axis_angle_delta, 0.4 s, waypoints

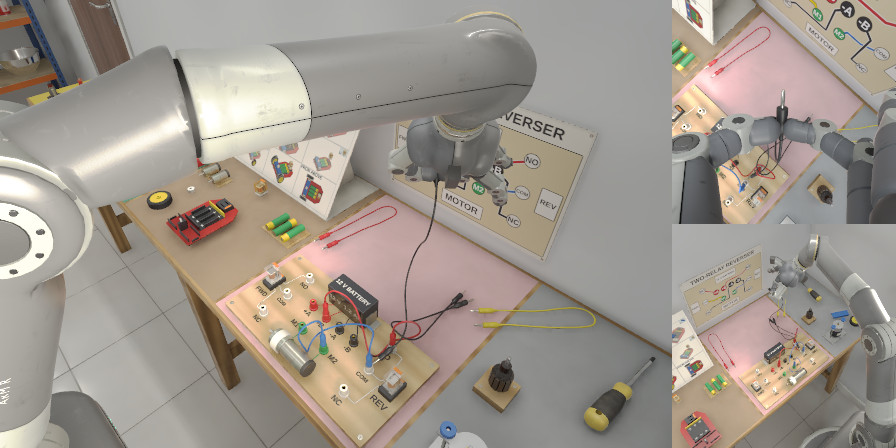R 707 -108 1165, 43 34 -84, 61 -79 0, 1, tips 0 -15 158, 30 103 173, 0 9 160, -30 94 177. Base. Camera 212 -388 1553, 52 54 -66, 70 -72 -3

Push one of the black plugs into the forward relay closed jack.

position: -1.5 -2.8 7.0; rotation: 0.47 -0.73 -0.49 15.2; gripper: 0.0; thumb: 0.0 0.5 -0.2; index: 0.0 0.5 -0.3; middle: 0.0 -0.8 -0.4; ring: 0.0 0.0 0.0
base: 0.1 0.0 0.0
